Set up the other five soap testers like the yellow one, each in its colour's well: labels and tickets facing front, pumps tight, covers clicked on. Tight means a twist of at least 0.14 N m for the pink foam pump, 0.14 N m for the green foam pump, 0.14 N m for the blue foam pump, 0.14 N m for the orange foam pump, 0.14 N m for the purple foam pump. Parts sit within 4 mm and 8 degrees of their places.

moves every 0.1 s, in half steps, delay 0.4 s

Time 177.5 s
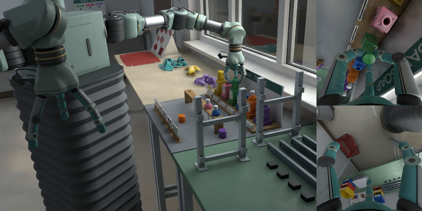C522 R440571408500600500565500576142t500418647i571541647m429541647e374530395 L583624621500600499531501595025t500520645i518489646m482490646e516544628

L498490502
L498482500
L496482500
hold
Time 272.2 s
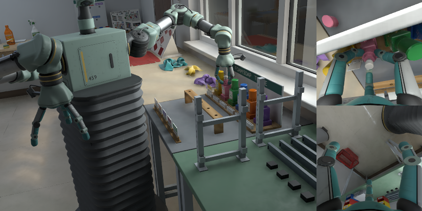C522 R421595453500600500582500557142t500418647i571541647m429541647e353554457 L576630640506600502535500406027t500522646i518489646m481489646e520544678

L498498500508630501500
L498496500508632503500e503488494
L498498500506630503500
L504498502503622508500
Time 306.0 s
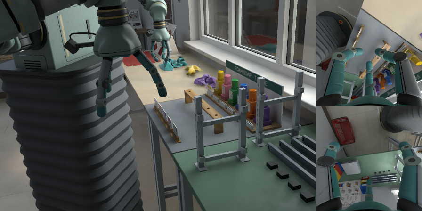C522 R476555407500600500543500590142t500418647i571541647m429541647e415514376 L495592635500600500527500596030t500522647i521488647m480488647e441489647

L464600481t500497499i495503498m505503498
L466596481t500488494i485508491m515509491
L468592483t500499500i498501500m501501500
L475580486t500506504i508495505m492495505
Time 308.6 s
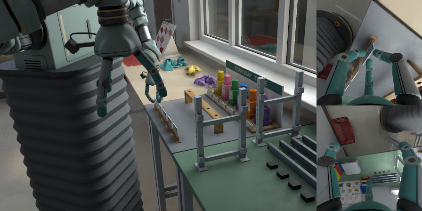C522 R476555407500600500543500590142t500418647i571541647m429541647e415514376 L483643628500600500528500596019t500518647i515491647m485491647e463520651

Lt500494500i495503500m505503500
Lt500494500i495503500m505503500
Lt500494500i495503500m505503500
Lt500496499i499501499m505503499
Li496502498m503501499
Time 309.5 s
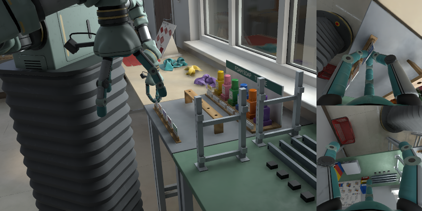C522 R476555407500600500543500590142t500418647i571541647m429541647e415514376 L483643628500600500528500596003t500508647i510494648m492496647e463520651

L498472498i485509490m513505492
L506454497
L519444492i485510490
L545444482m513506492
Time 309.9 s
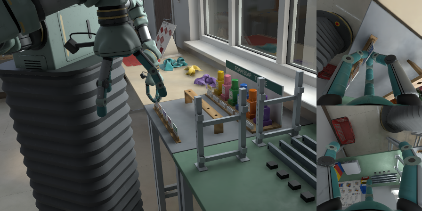C522 R476555407500600500543500590142t500418647i571541647m429541647e415514376 L483643628500600500528500596000t500507646i509495647m494497646e463520651

L572446472
L597450461
L613454456i485509490e543520490
L616458454e551530487
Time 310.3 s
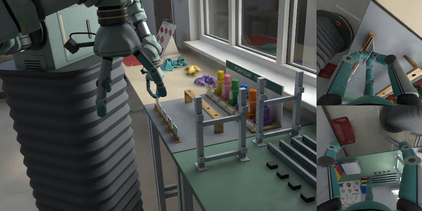C522 R475555407500600500543500590142t500418647i571541647m429541647e415514376 L485635628501600500528500596000t500507646i509495647m494497646e460516652

L618462453e557536485
L616466454
L618474453
L618482453
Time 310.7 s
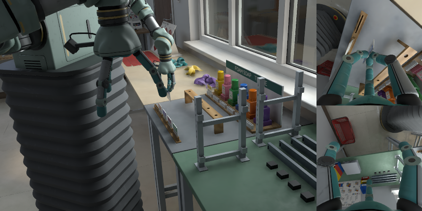C522 R476555407500600500543500590142t500418647i571541647m429541647e415514376 L502627621500600500528500596000t500507646i509495647m494497646e463515651

L618490453
L618498453
L619504455
L619510455
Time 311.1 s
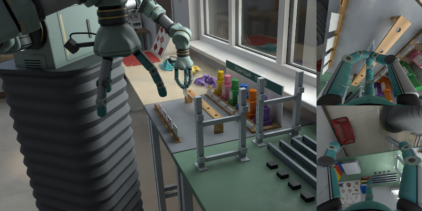C522 R476555407500600500543500590142t500418647i571541647m429541647e415514376 L523622614500600500528500596000t500507646i509495647m494497646e474521648

L617512456
L615514456
L609516456
L593516462
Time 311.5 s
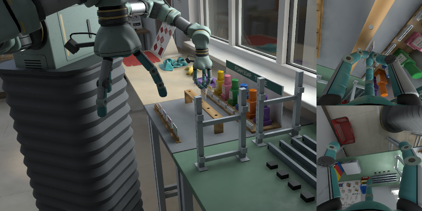C522 R476555407500600500543500590142t500418647i571541647m429541647e415514376 L544622606500600500528500596000t500507646i509495647m494497646e489529640

L570514472
L543510482
L519506492
L504504498
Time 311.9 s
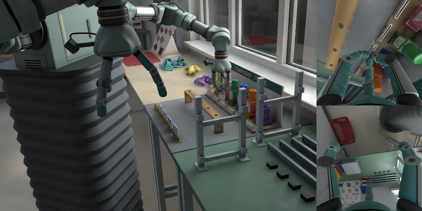C522 R476555407500600500543500590142t500418647i571541647m429541647e414514376 L565626599500600499528501596000t500507646i509495647m494497646e504537627

L498502500
L498502498
L498502498
hold
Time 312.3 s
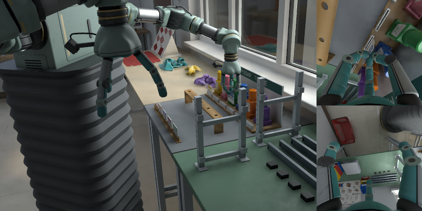C522 R476555407500600500543500590142t500418647i571541647m429541647e414514376 L573628596500600500528500596000t500507646i509495647m494497646e511541618

hold
hold
L496510500500502504500
L494524503501504506500
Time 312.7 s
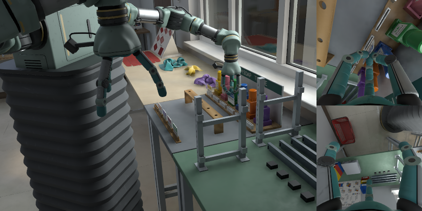C522 R476555407500600500543500590142t500418647i571541647m429541647e414514376 L573629596500600500528500596000t500507646i509495647m494497646e511541618

L494534501
L496532500
L498524498
L498518500500500500500
L496518500
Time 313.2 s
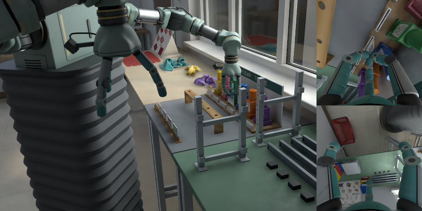C522 R475555407500600500543500590142t500418647i571541647m429541647e414514376 L573631596499600500529501596000t500507646i509495647m494497646e512543616

L498522500
L500526500
L502520500
hold
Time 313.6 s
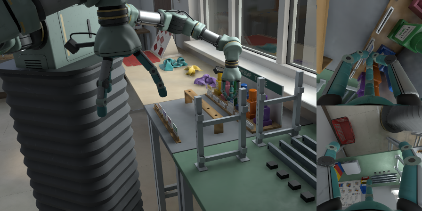C522 R476555407500600500543500590142t500418647i571541647m429541647e414514376 L573636596498600500530501596000t500507646i509495647m494498646e513545614

hold
hold
hold
hold
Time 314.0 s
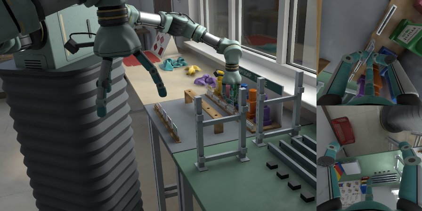C522 R476555407500600500543500590142t500418647i571541647m429541647e414514376 L573640596497600500530501595000t500507646i509495647m494498646e513548612

Lt500493496i489507493m509505494
Lt500497499i496502498m503502498
Lt500501500i501500500m499500500
Lt500502500i502499500m498499500
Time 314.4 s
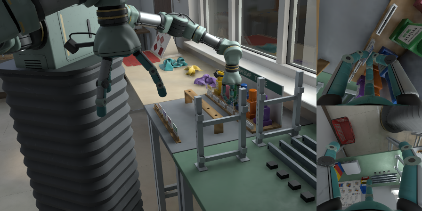C522 R475555407500600500543500590142t500418647i571541647m429541647e414514376 L573641596497600500530501595000t500507646i509495647m494497646e513548612

Lt500503500i502499500m498498500
Lt500504500i503498500m497498500
Lt500509500i506496499m493496500
Lt500507500i504497499m494496500
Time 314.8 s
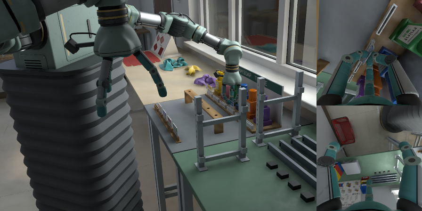C522 R476555407500600500543500590142t500418647i571541647m429541647e414514376 L573641596497600500530501595002t500508646i510494647m493497646e513548612

Li502499500
hold
L498494498
L498476500m499499501
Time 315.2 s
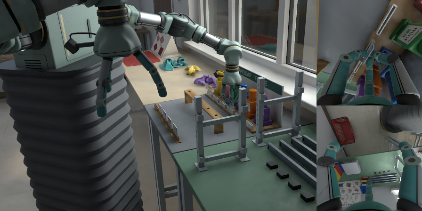C522 R476555407500600500543500590142t500418647i571541647m429541647e414514376 L573641596497600500530501595011t500513646i514492647m489495646e513548612

L494456499
L482444500
L461448495
L435460494
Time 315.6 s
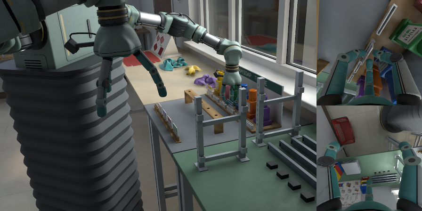C522 R476555407500600500543500590142t500418647i571541647m429541647e414514376 L573641596497600500530501595019t500518646i516491647m485492646e513548612

L409474490
L388484488500498500500
L378490487
L376494487
